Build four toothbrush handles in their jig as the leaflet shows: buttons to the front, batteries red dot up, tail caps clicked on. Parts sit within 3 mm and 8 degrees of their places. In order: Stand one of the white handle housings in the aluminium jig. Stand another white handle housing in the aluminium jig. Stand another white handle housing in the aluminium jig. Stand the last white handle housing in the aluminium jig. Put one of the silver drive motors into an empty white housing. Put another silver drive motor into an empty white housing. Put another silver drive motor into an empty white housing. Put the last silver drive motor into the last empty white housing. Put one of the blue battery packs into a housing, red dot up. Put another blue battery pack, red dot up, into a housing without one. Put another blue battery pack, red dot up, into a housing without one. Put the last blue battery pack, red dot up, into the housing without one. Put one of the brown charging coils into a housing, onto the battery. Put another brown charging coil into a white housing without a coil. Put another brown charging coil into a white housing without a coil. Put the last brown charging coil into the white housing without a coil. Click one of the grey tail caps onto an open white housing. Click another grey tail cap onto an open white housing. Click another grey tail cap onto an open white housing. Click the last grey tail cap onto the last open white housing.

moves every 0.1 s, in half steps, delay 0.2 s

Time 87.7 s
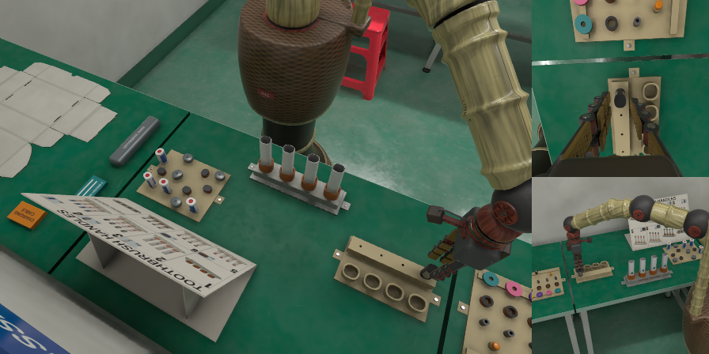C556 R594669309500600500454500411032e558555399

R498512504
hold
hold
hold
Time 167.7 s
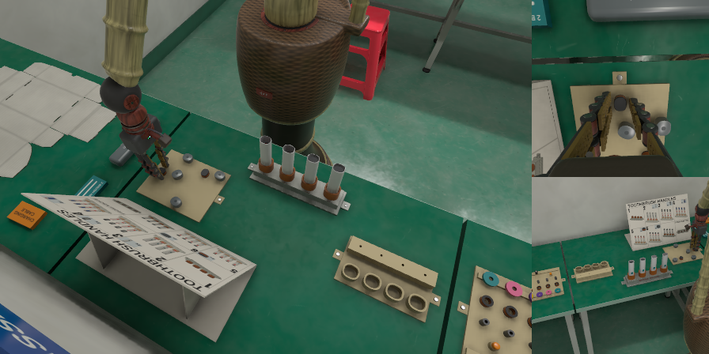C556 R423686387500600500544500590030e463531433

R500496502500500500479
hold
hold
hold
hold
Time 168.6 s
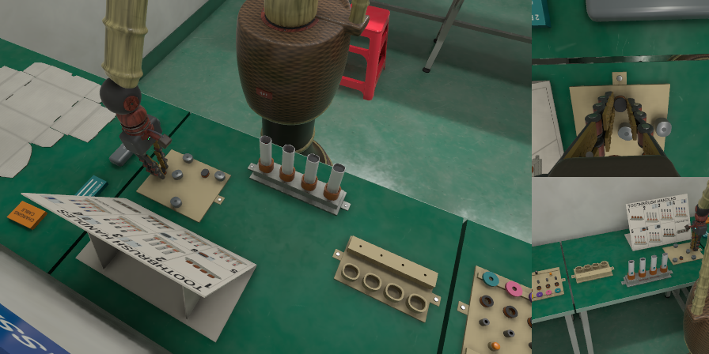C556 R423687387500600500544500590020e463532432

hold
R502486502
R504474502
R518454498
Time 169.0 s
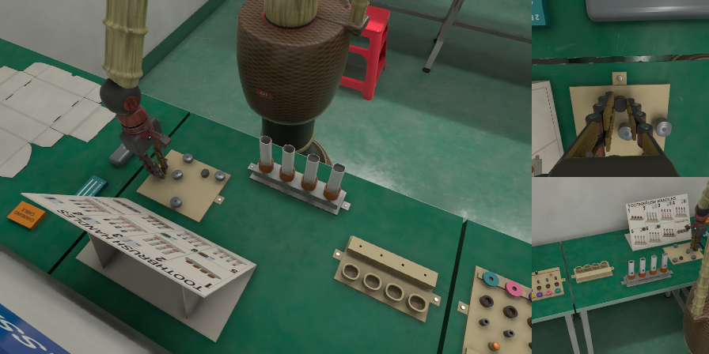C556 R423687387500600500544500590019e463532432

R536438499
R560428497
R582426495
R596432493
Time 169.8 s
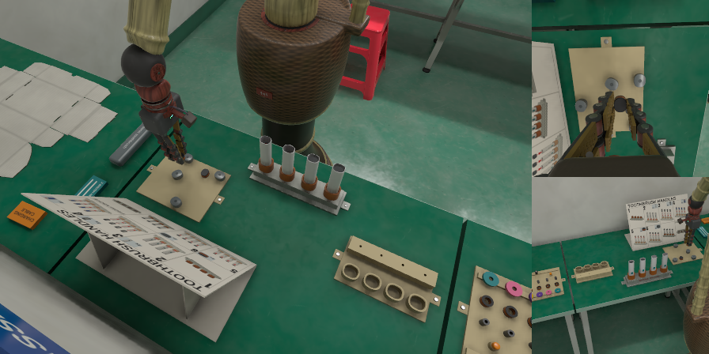C556 R444665385499600500544501590019e481513439

R608448494
R608450494
R608450494
R608452494
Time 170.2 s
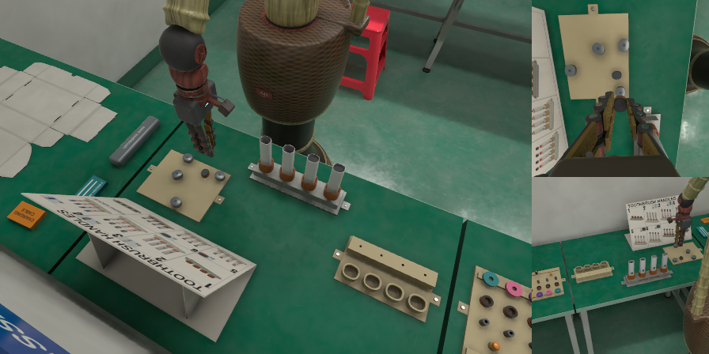C556 R469654383499600500544501590019e498503445

R608452492
R608458494
R608464494
R602474493
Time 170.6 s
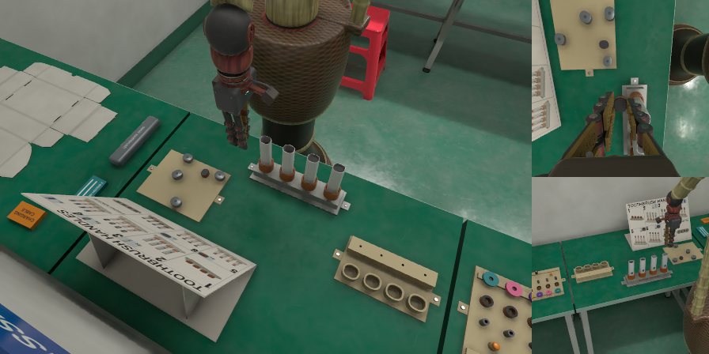C556 R488646381499600500544501590019e507498449

R590486493
R566508495
R542526499
R520530500
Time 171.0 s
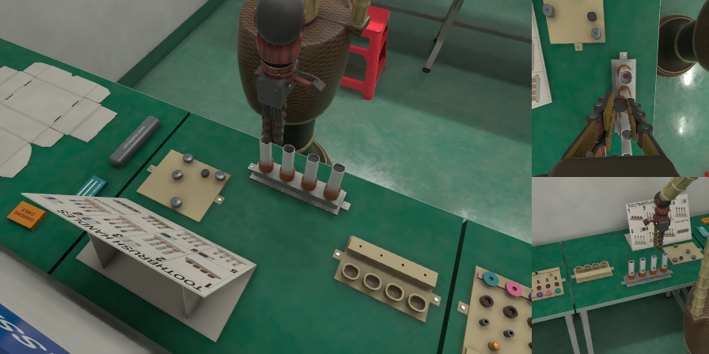C556 R509640380499600500544500590019e516495452

R506522502
R500510504
R500502504
hold
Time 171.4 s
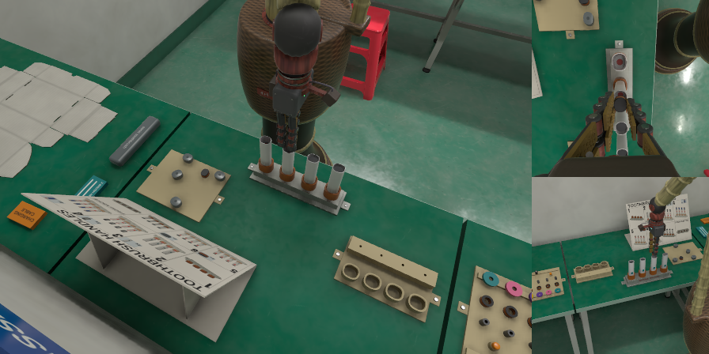C556 R515646379500600500544500590019e518498448

hold
hold
hold
hold
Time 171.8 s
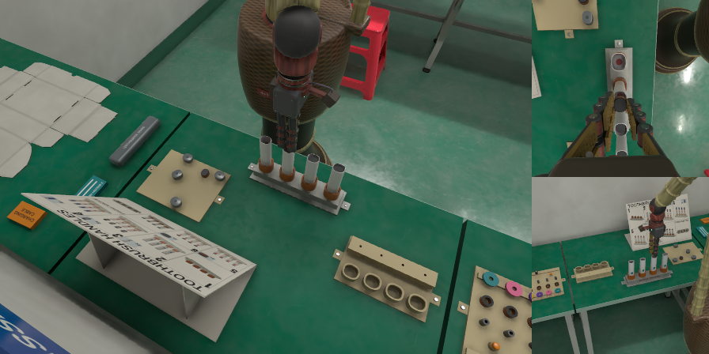C556 R515647379501600500544500590019e518498448

R496496504
hold
hold
hold
R500498502
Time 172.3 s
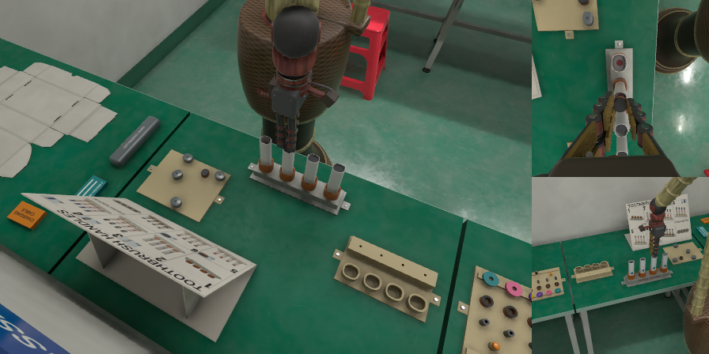C556 R515647379501600500544500590019e518498448

R500500502500502502500
R500504502
R500504502
R498504504
R498504504
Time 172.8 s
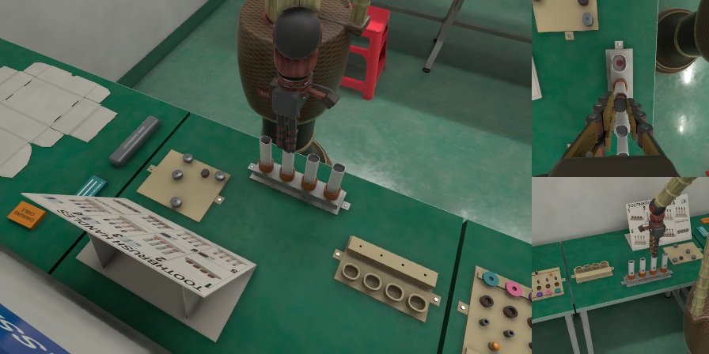C556 R515647379500600500545500589019e518498447

R498506504
R500506502
R500506502
R500504502
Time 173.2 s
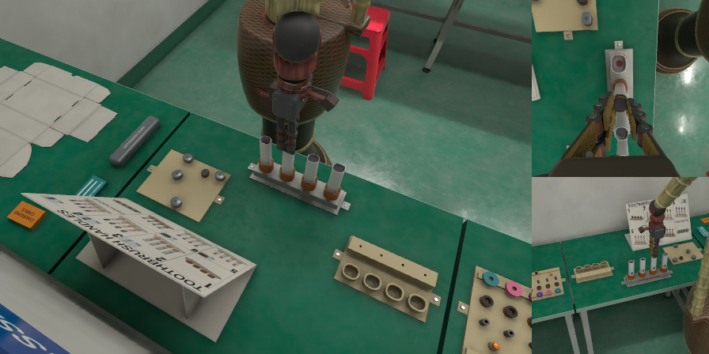C556 R515649379500600500545500589019e518499446

R500504502500500500500
hold
hold
R498496504
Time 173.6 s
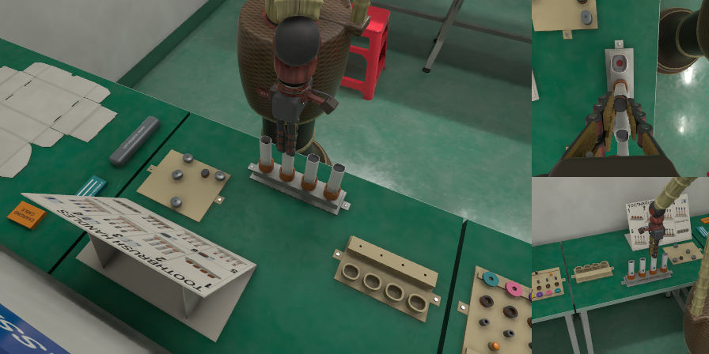C556 R515651379500600500545500589019e518500445

hold
hold
hold
R500498502500500500510
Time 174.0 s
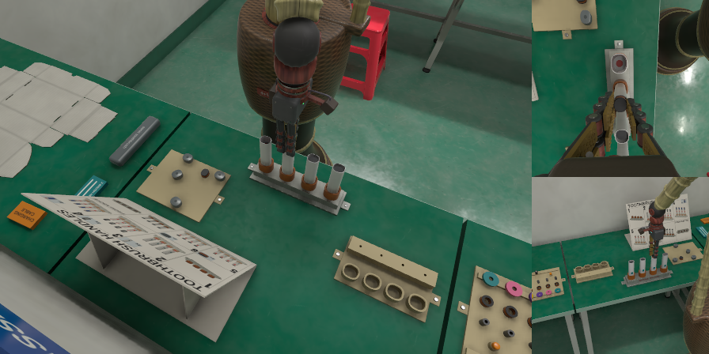C556 R515651379500600500545500589019e518500445

hold
hold
hold
hold
hold
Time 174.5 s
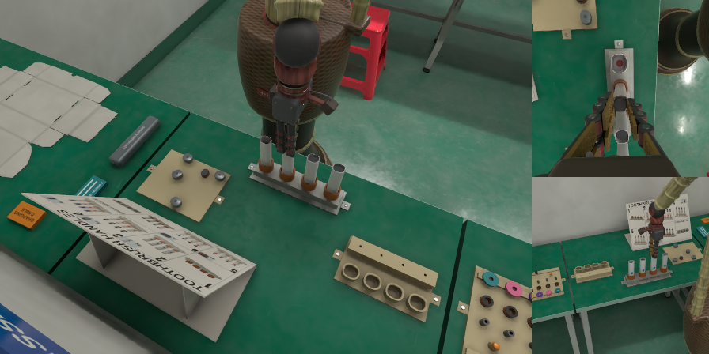C556 R515651379500600500545500589024e518500444

R500490504
R498482504
R490468504500498500500
R476458504500492500500
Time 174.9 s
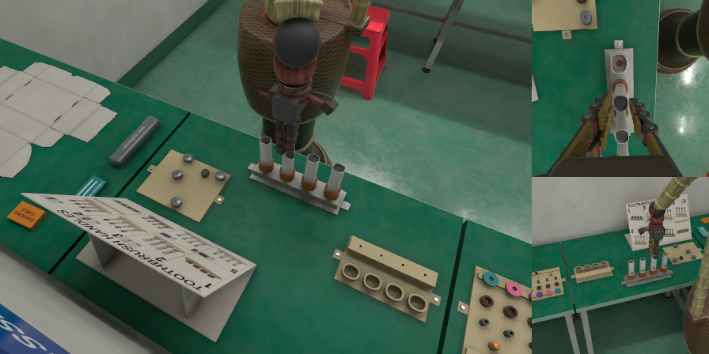C556 R515651379500600501545500589030e518500445

R454460505500478500500
R428476509500458500500
R406498513500442500500
R394514512500430500500
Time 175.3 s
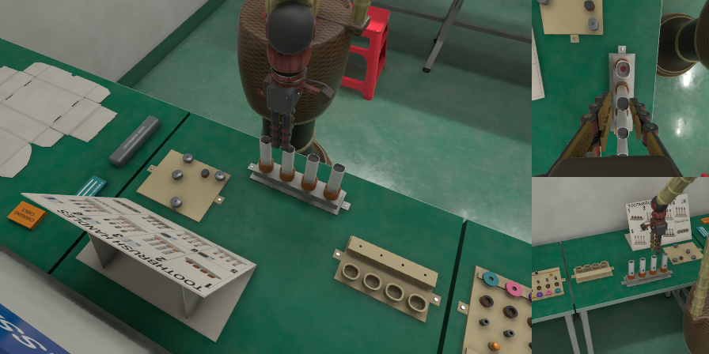C556 R508643380500600500535500594030e514496450

R390526512500424500500
R392532512500422500500
R394540514500420502500
R398548515500420502500
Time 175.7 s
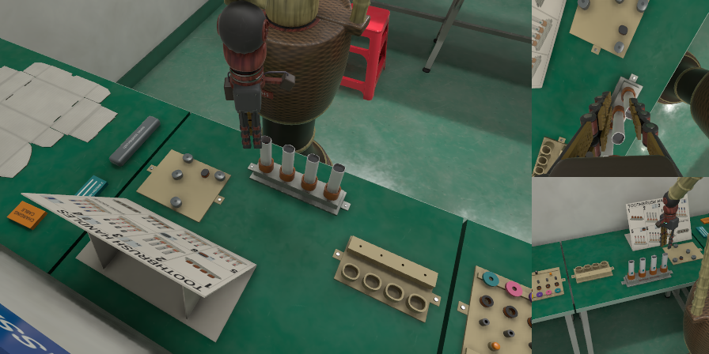C556 R490646382500600500493500600030e507498448

R404558515500420502500
R410568513498422502500
R424576511498426502500
R442584509498434502500
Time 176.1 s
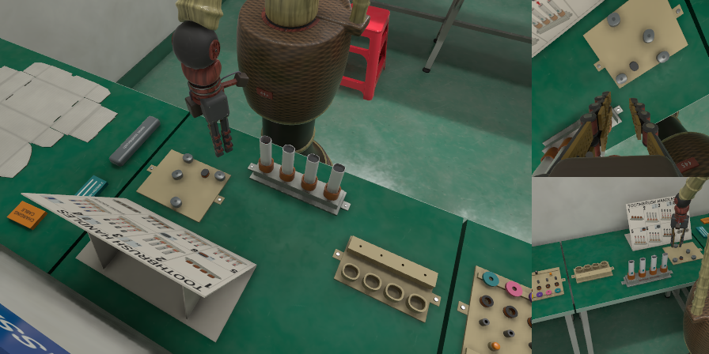C556 R469656384501600500441500581030e495505442

R464582507500450502500
R482572506500470502500
R492552502498486502500
R500534502
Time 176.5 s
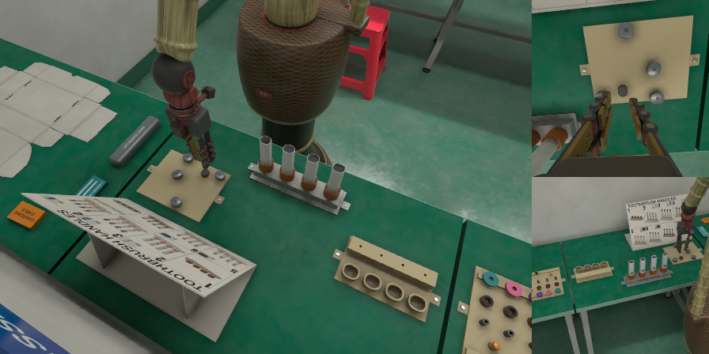C556 R456673385501600501412501547030e484516435

R500516502
R500504502
hold
hold
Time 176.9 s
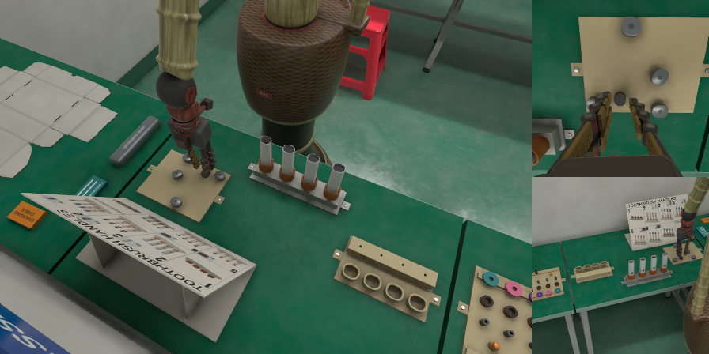C556 R455681385501600500409500541030e482522431

R500502502500500502500
R502510500
R502518500
R500520502
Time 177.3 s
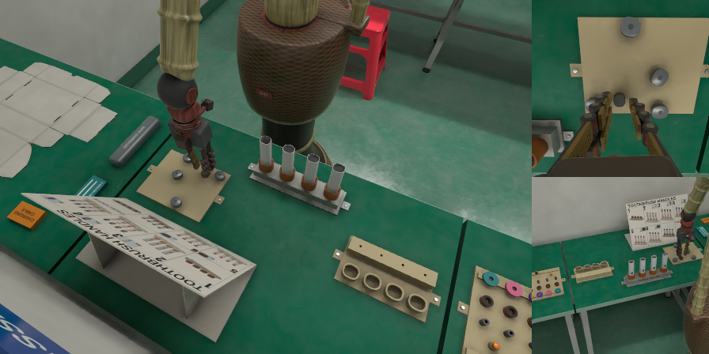C556 R455682385500600500409500541030e482522431

R500516504
R500510504
hold
hold
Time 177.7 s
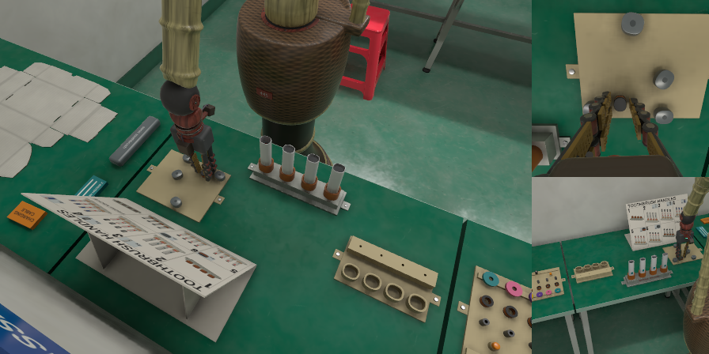C556 R455686385500600500409499541029e481525429

R500496502500500500479
hold
hold
hold
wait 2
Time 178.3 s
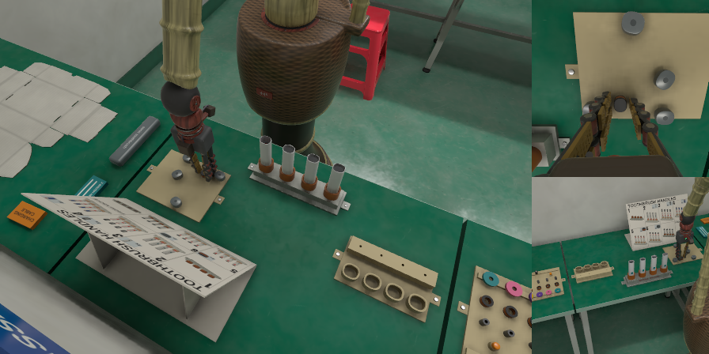C556 R455687385500600500409499541030e481526428

hold
hold
hold
hold
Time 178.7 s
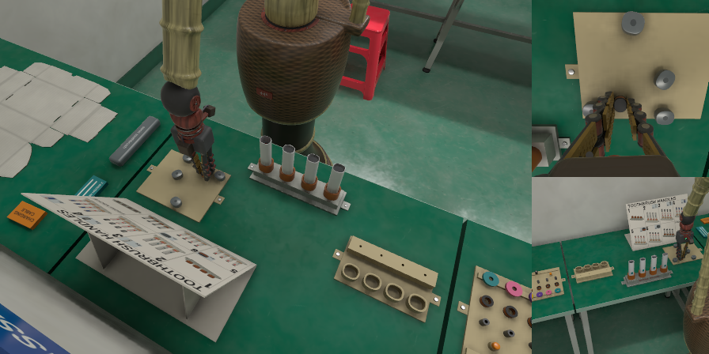C556 R455687385500600500409499541020e481526428

hold
hold
R500488502
R502474502500498500500
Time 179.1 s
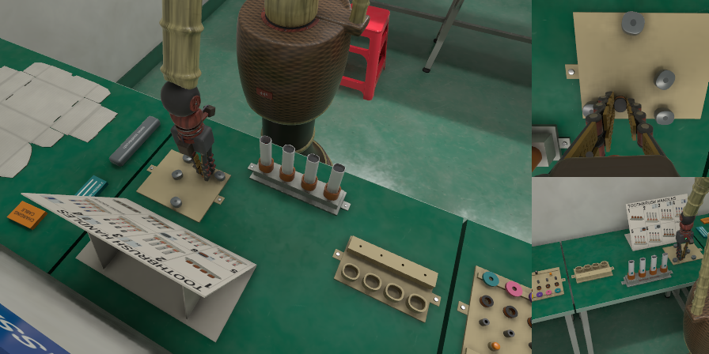C556 R455687385500600500409499541019e481526428

R510450502500490500500
R522432504500478500500
R540416505500454500500
R558408505500428498500
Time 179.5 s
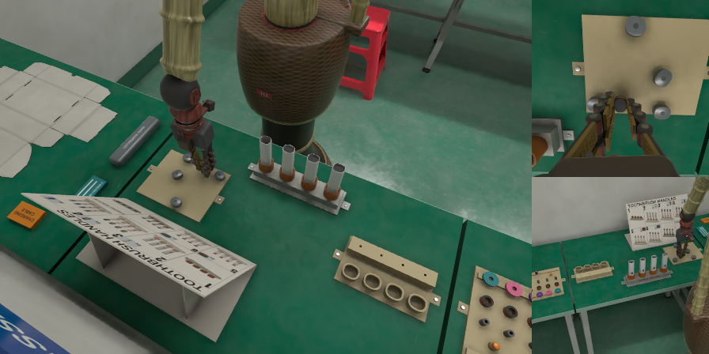C556 R456680385499600500407499537019e482522430

R572406503500414498500
R578412503502410498500
R582416505502410498500
R584418505502410498500
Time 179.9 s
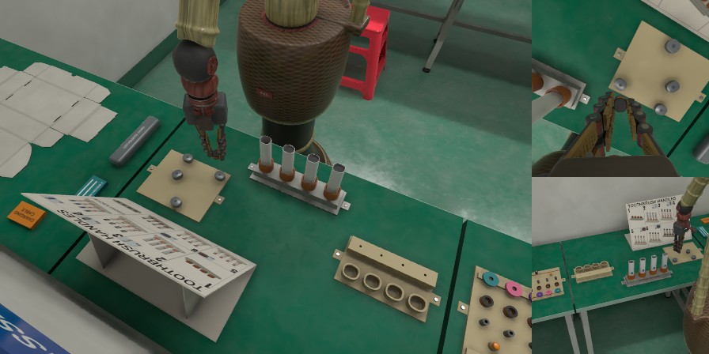C556 R469662385499600499401499488019e493509439

R586424505502412498500
R586432507502416498500
R580446505500430496500
R568466505500446496500
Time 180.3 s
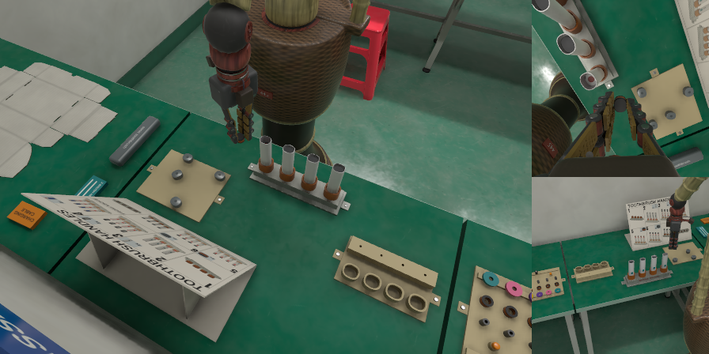C556 R486647386498600500427499432019e505498450

R548496505502466496500
R530518502500482498500
R514528502
R506522502
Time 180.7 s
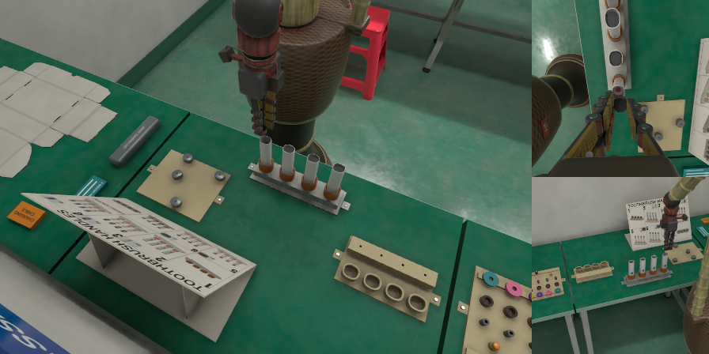C556 R499642387500600500453500412019e512494455

hold
R500500504500500500500
hold
hold
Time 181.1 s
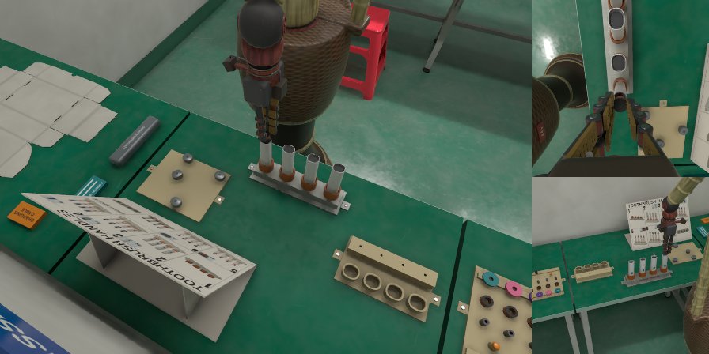C556 R500647387500600500454500411019e512496452

hold
R500500502
R500504502500498500500
R500506502
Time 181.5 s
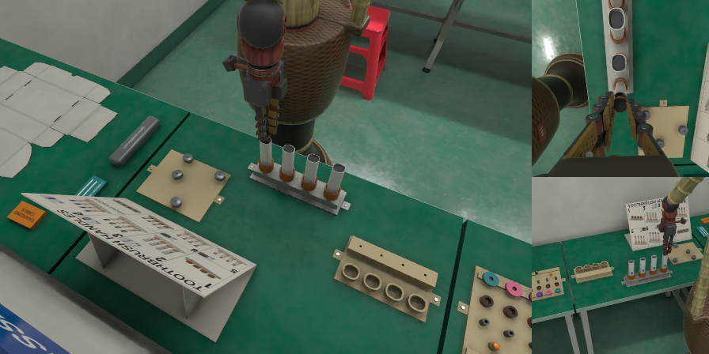C556 R500647387500600500454500411019e512496452

R500506502
R500504502
R500504502498500500500
R500504502
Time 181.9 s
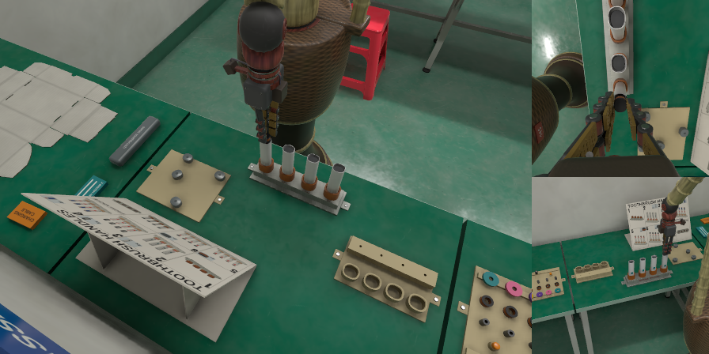C556 R500649387500600500455500411019e512497450

R500506504
R500506504
R500504502
R498502502
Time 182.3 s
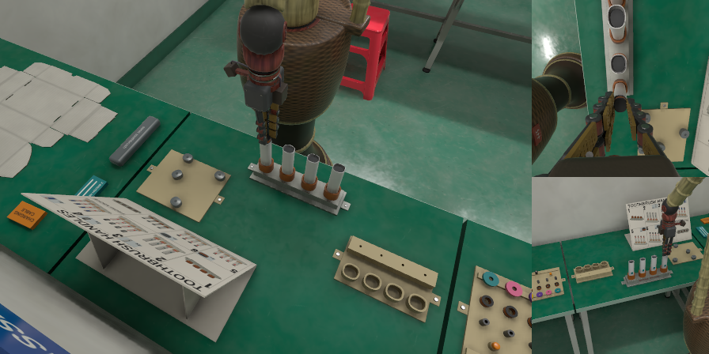C556 R500650387500600500455500411019e512498450

hold
hold
R500496504
hold
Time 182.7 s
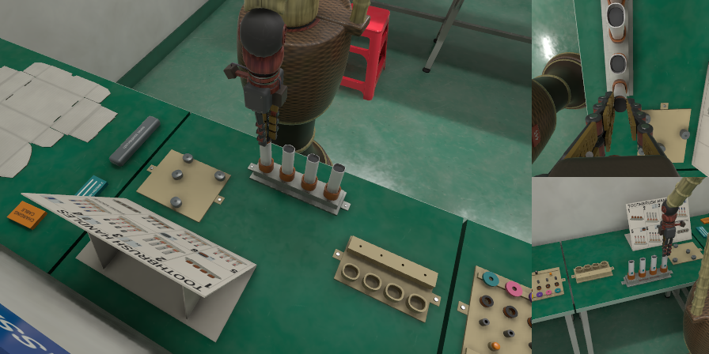C556 R500651386500600500455500411019e512498449

hold
R500496502500500500510
hold
hold
R500498504
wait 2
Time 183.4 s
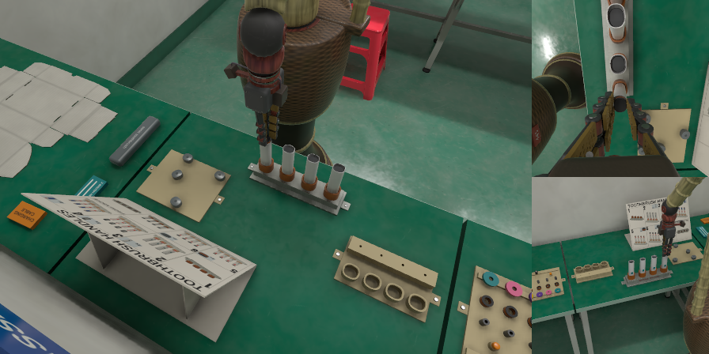C556 R500651386500600500455500411025e512498449

R498490502500500500505
R498480502
R492468502
R480460500
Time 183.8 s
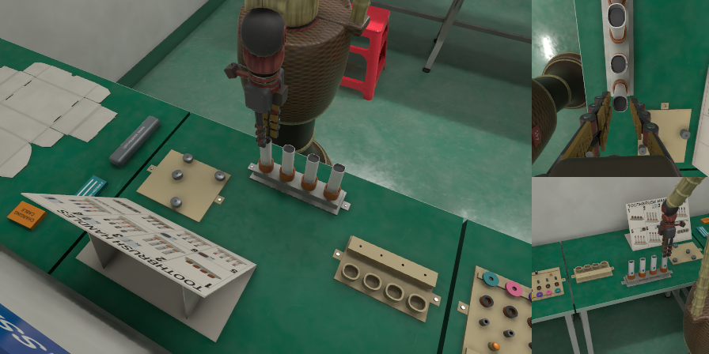C556 R500651387500600500455500411033e512498449

R460468497500502500500
R438492493500504500500
R422522491500504500500
R410546489500506500500
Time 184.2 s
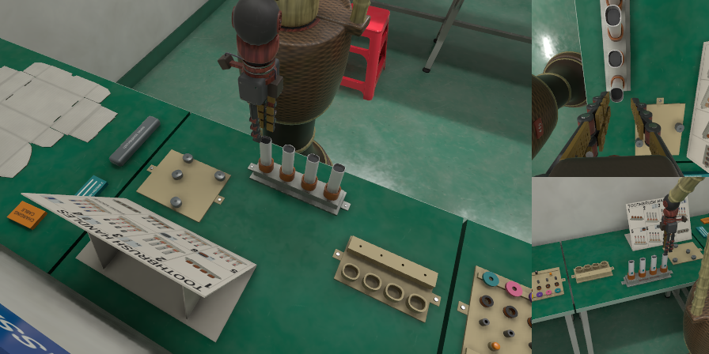C556 R497644386500600499455499411035e511496453

R408564491500506500500
R414576493500506502500
R428584493500506502500
R444590495498506502500
